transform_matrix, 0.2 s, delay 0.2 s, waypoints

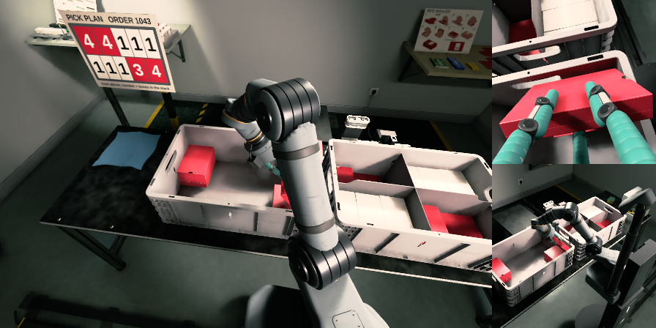R 506 112 277, 3 -60 -80, -85 -43 29, 45. Base. Head 10 49. Camera 17 183 871, 65 12 -75, 17 -98 0
matrix: 0.520 -0.854 0.028 0.506 -0.674 -0.430 -0.601 0.112 0.525 0.294 -0.799 0.277; gripper: 0.045
base: 0.000 0.000 0.000
head: 0.175 0.848

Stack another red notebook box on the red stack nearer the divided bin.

matrix: 0.519 -0.854 0.026 0.501 -0.679 -0.431 -0.594 0.108 0.519 0.290 -0.804 0.234; gripper: 0.013
base: 0.000 -0.001 0.000
